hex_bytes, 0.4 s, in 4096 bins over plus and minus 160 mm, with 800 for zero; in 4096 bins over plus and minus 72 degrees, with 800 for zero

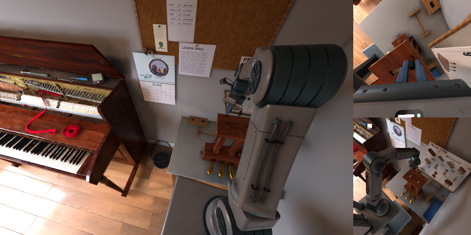R 288 502 478, 0 100 0, 68 0 73, 15. Base. Camera 921, 0 76 65, 100 0 0

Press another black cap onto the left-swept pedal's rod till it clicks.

7FF7FF86F800800800FFF800800800
